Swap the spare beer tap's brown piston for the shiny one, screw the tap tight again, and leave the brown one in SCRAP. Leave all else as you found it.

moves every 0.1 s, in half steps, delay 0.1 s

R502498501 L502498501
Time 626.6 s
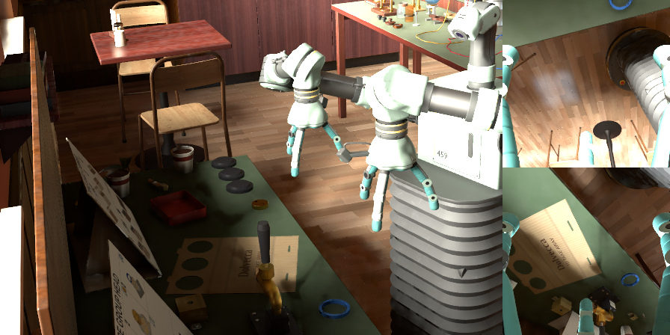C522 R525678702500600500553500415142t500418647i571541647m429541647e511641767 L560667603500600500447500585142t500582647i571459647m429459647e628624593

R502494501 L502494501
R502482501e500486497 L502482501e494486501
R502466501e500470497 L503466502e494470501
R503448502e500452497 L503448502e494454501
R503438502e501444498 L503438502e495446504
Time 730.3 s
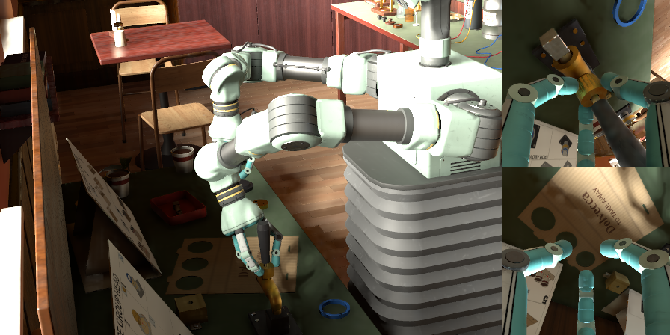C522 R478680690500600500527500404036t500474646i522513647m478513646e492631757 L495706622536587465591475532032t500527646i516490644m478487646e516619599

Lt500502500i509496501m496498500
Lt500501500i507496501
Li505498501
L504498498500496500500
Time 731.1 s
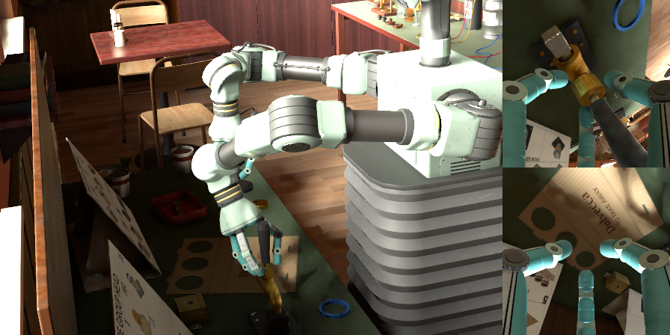C522 R478680690500600500527500404036t500474646i522513647m478513646e492631757 L495706622541587471585475546046t500531646i527484646m473485646e517621596

L499502484500382500500
L502500484502378501500
L506498485500378503500e536528401
L509496487500378500500
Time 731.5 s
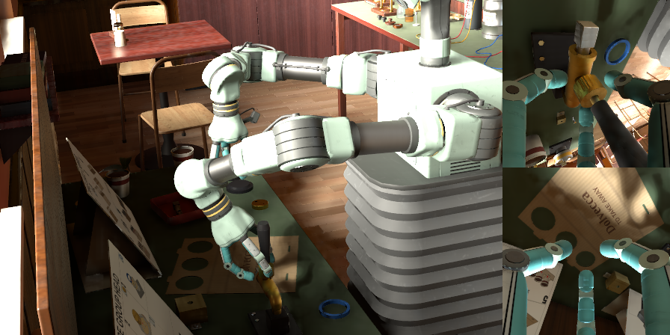C522 R478680689500600500527500404036t500474646i522513647m478513646e492631757 L494706621550587500544475586046t500531646i527484646m473485647e519626586

L511496488500378500500
L513496489500378500500
L513488489500380500500
L513480492500382500500e587500402
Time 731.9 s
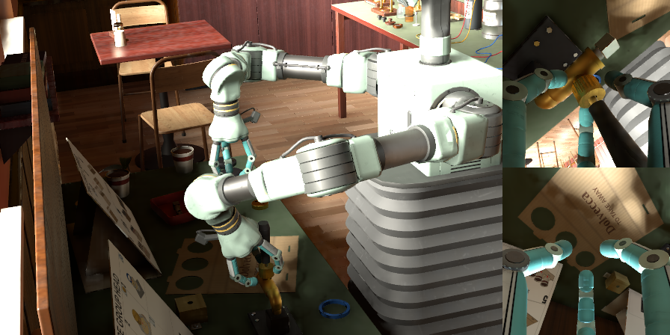C522 R478680689500600500527500404036t500474646i522513647m478513646e492631757 L495706619533587537465475591046t500531646i527484646m473485647e534630560

L513480495500388500500e582488419
L513486499500396500500
L513494502501406498500
L510496503500414500500
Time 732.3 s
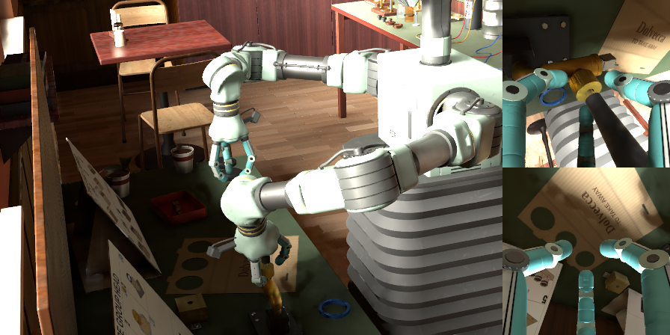C522 R478680689500600500527500404036t500474646i522513647m478513646e492631757 L496704618507587549421475555046t500531646i527484646m473485647e545628549

L510496503500420500500
L510498503500424500500e524492483
L511498505501424498500e523520482
L510500507501424498500e520550482
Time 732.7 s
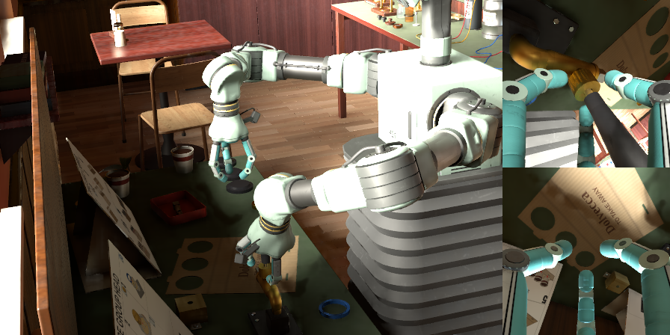C522 R478680689500600500527500404036t500474646i522513647m478513646e492630757 L497704619480587545403475505046t500531646i527484646m474485647e553627543

L510502507500422500500e508566489
L508506506500416500500
L504506508500410503500
L505514511500402503500
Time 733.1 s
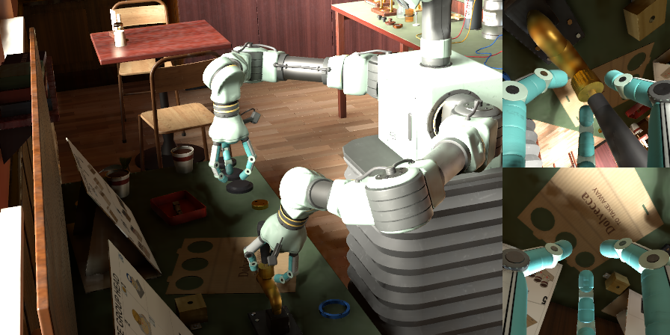C522 R478679689500600500527500404036t500474646i522513647m478513646e492630757 L498704619462587531412475459046t500531646i527484646m474485647e553637542

L502510514499390502500e418532564
L501502516500382500500e394500591
L500498517500378500500e380468614
L498498513499376502500e386464625
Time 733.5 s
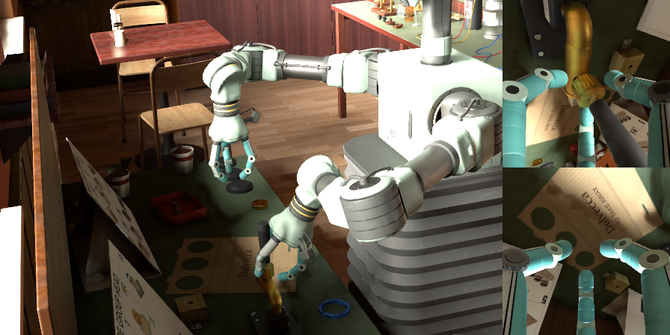C522 R478680689500600500527500404036t500474646i522513647m478513646e492631757 L498707621451587501455476414046t500531646i527484646m474485647e537639556

L496496512499376502500e405482624
L495494511499376502500e426500612
L494490508500376500500
L494490505500386500500
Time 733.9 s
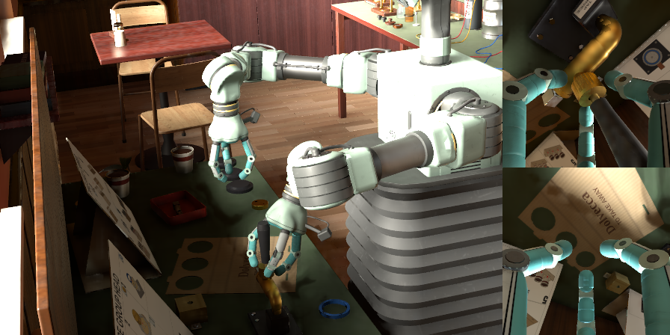C522 R478680690500600500527500404036t500474646i522513647m478513646e492631757 L497706622460587470518475405046t500531646i527484646m474485647e525636572

L497498505500410500500
L499504502500440500500
L501504498500470500500
hold
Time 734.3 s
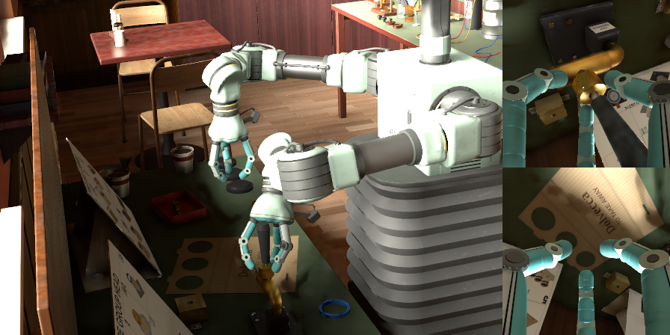C522 R478680690500600500527500404036t500474646i522513647m478513646e492631757 L497706623483587453568475431046t500531646i527484646m474485647e520639583

hold
Lt500498500i498501500m503502499
Lt500496500i496502500m505503499
Lt500496500m505503500
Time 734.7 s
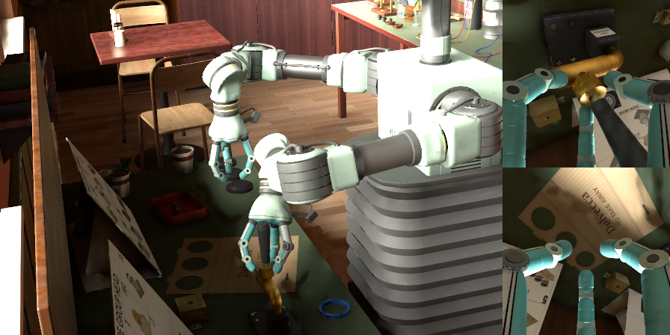C522 R478680689500600500527500404036t500474646i522513647m478513646e492631757 L497706622486587452571475434044t500530646i526485646m475486647e519639584

Lt500496500i496502500m504502500
Lt500496500i496502500m503502500
L503498500500502500500t500498500i498501500m501500500
L504498498500518500500t500492497i490506495m511506495
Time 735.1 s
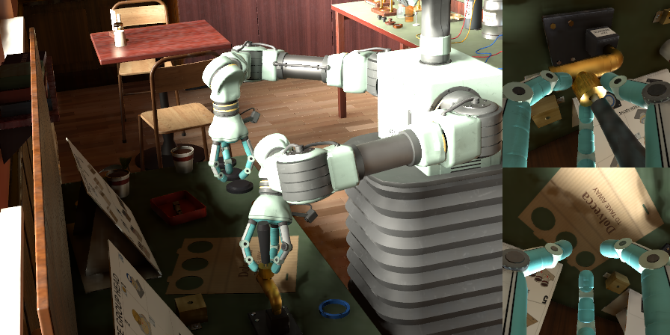C522 R478680689500600500527500404036t500474646i522513647m478513646e492631757 L497706622486587452571475434034t500526647i522487646m479488646e520639584

L506498499500536500500t500481491i477513487m524514486
L508498496500564500500t500474486i470517479m532518478
L511496495500584500500t500476487i477514484m528517480
L512496494500596500500t500477488i480512487m525517482
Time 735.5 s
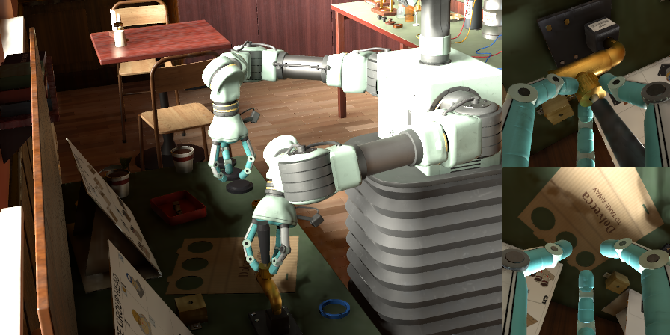C522 R478680689500600500527500404036t500474646i522513647m478513646e492631757 L497707622471587459546475415025t500524646i515491643m483489645e522637579

L511496491500600500500t500483492i486509492m518514488
L510496490499600502500t500486494i490507495m515512491
L508496489499600502500m514512491
L506496487499598502500t500484493i487509493m517514489e577496402
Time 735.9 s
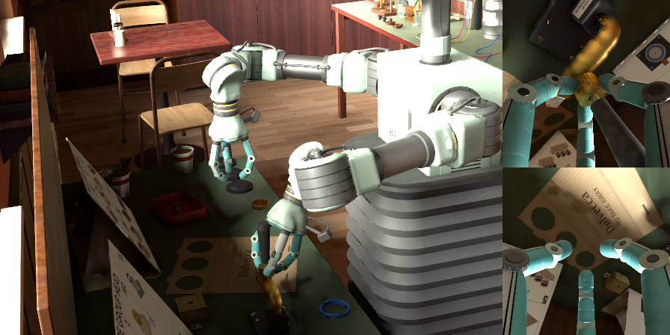C522 R478680689500600500527500404036t500474646i522513647m478513646e492631757 L498706621453587483488475404026t500524646i516490644m483489645e530636564

L505496486500598500500t500481491i484511491m520516487e585494404
L502498487500600500500t500479490i482512489m522517485e588490410
L500496486500600500500e586488424
Re500496497 L498496486500600500500t500480490i483511490m521517485e574478440
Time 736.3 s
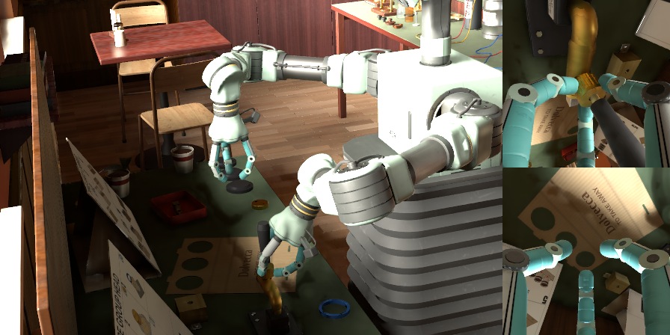C522 R478680689500600500527500404036t500474646i522513647m478513646e492631757 L498707620452587513435475428025t500524646i515491643m483489645e545635548

L496498488500598500500i484511490e555470461
L495498489500592500500e532464479
Re498508496 L494496491500584500500e511458495
L493496493500576500500e495456507
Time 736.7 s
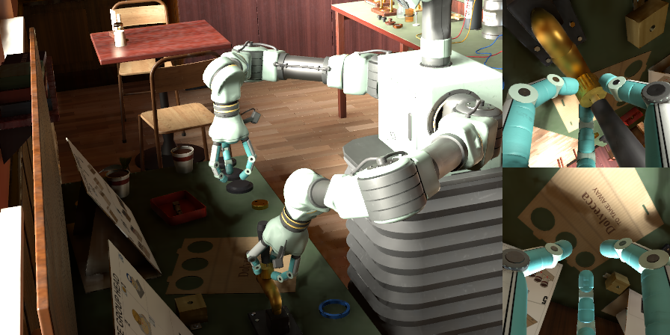C522 R478680689500600500527500404036t500474646i522513647m478513646e492631757 L498707620465587535408475470025t500524646i515491643m482490645e552631543

L493496493502570501500e485470514
L490496493502566501500e485492511
L489496495500568500500i485512491m521518485e479518512
L489496495500572500500e476542513
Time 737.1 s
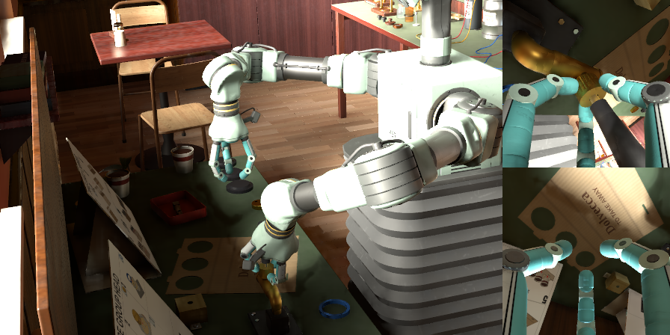C522 R478679689500600500527500404036t500474646i522513647m478513646e492631757 L497707619485587547405475517025t500524645i515490643m482489645e550626545

L490496497500578500500e464546523
L488496499501586498500e452532537
L487496501501594498500e431510559
L488496504501598498500e421504574
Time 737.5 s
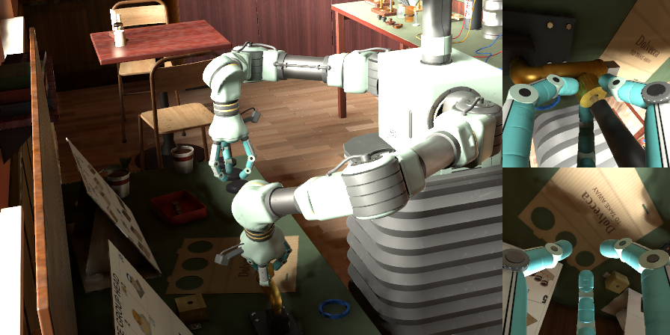C522 R478680689500600500527500404036t500474646i522513647m478513646e492631757 L497707619507587549421475556025t500524645i514491643m482490645e546631548

L487494505500600500500e417494586
L489494509500600500500i487512491m522518484
L489496509500600500500
L492494511501600498500
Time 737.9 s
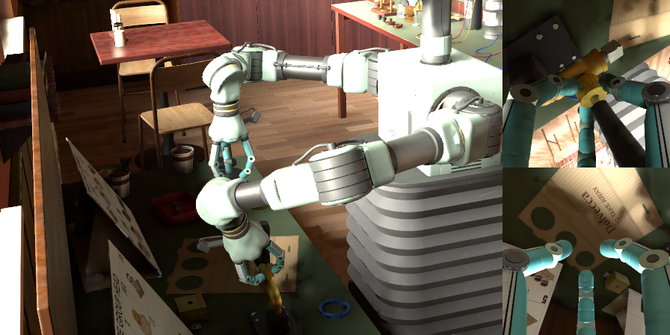C522 R478680689500600500527500404036t500474646i522513647m478513646e492631757 L496707619534587536467475591025t500524646i514491643m481490645e533630561

L494494513501600498500i488512492
L495494514498600499500
L497494515498600499500t500478489
L500494514498600499500
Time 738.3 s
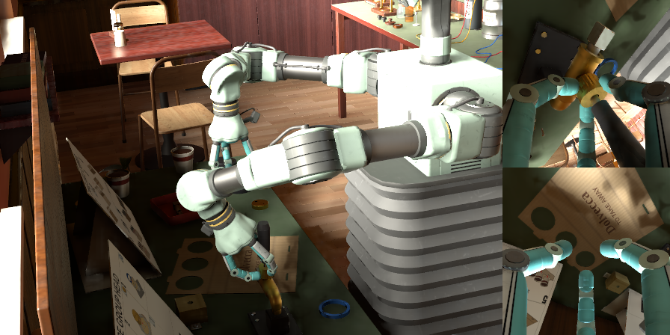C522 R478680689500600500527500404036t500474646i522513647m478513646e492631757 L495707620549587506533475591025t500524646i514491643m481490645e521626582

L501494516500600500500
L504494515500600500500t499479490i488512492
L505494513498598499500
L506494512498582499500
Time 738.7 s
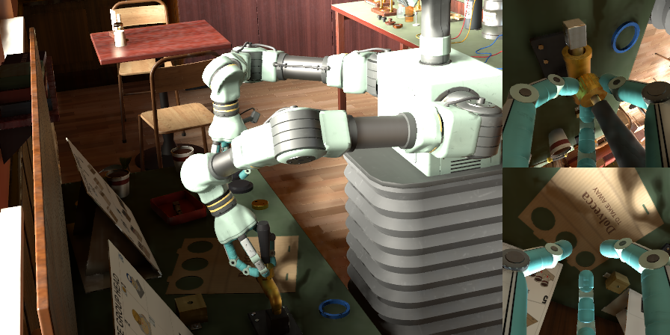C522 R478680689500600500527500404036t500474646i522513647m478513646e492631757 L495707621545587480575475561025t500524646i514491643m481490645e517623592

L506494509498560499500
L505494506500532500500
L504494505498514499500
Lt499479490i489512492
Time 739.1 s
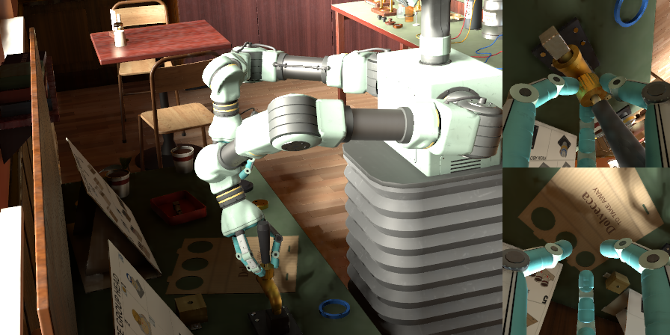C522 R478680689500600500527500404036t500474646i522513647m478513646e492631757 L495707621535587465592476532026t500524646i515491644m481490645e516619598

hold
hold
L503494502500498500500t500488495i494507496m513511492
Lt500499500i499501500m501501500
Lt500501500i501499500m499499500
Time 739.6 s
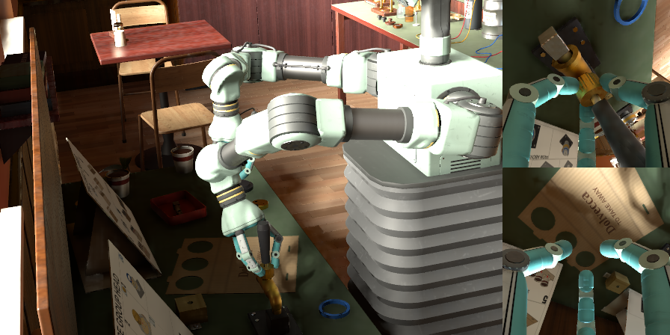C522 R478680689500600500527500404036t500474646i522513647m478513646e492631757 L495707621535587465592475531027t500525646i515491644m481490646e516618599

L503496502t500502500i502499500m498499500
Lt500503499i503499499m497499499
Lt500504500i507497501m495498500
Lt500504500i508496502m494497500
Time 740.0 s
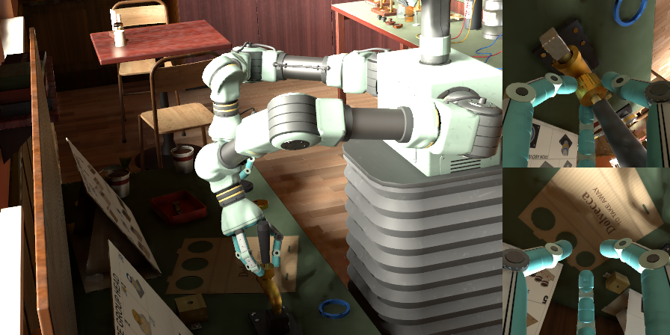C522 R478680690500600500527500404036t500474646i522513647m478513646e492631757 L495706622536587465592475532035t500529646i519489644m477488646e516618599

Lt500502501i507496503
L502498497500490500500i505497502m498498501
L501494496500470500500
L500494493500442500500
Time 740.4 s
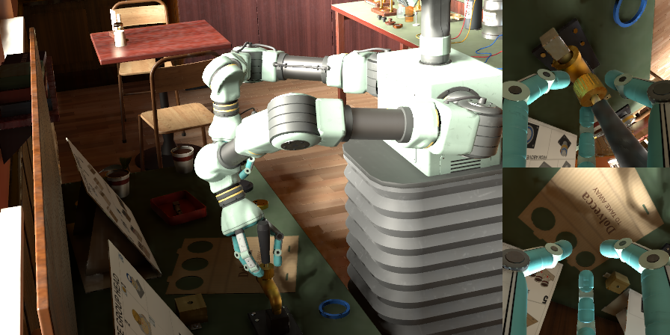C522 R478680690500600500527500404036t500474646i522513647m478513646e492631757 L495707622537587466591475534045t500531647i525486646m473485647e516619599

L500498490500410500500i501499500
L499502487502390501500
L500502483502378501500
L503498482502376501500
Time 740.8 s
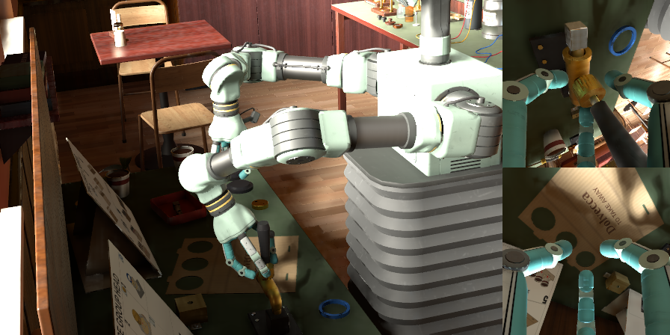C522 R478680689500600500527500404036t500474646i522513647m478513646e492631757 L494707621549587495553475581046t500531647i527485646m473485647e518625588

L507498483500376500500
L509496487500376500500e556526390
L511496488500376500500
L511490491500376500500
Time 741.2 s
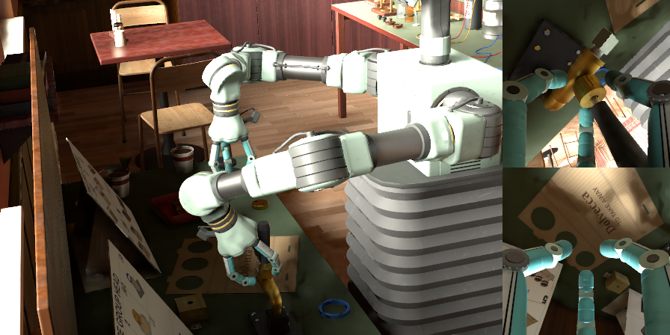C522 R478680689500600500527500404036t500474646i522513647m478513646e492631757 L495707620542587526491475596046t500531647i527485646m473485647e525629573

L513484492500380500500
L515478493500386500500e581496413
L515482496500396500500e574488430
L513490499500402500500e561482448
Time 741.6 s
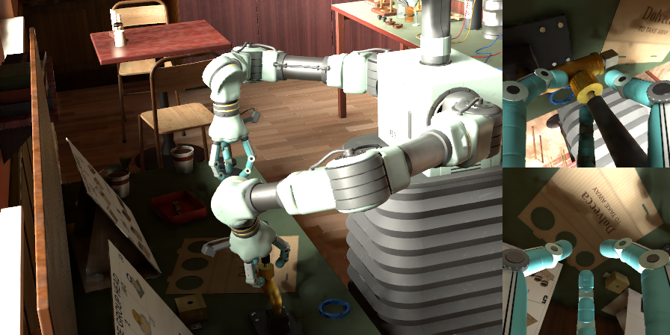C522 R478679689500600500527500404036t500474646i522513647m478513646e492631757 L496704618510587548425475561046t500531647i527485646m473485647e543629550

L512498501500410500500
L510498503500416500500
L509498504502424501500
L511498505503426500500e524506483
